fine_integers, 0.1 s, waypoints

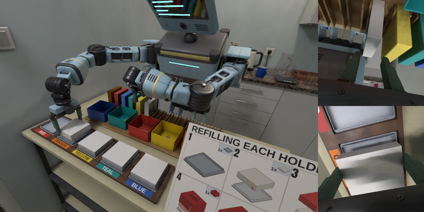R 600 -409 867, 0 1 -100, -100 0 0, 107. L 275 -157 962, -67 -3 -74, 1 -100 3, 38. Base. Camera 948 252 1339, -78 -38 -49, -47 88 5
60021,-40916,86661,-22200,22132,134,10730,27498,-15691,96216,29014,-21,-11126,3779,0,0,0

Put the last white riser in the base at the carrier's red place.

59931,-40794,86669,-22217,22148,183,10400,27395,-15803,95596,29180,83,-11322,3779,-22,-13,2
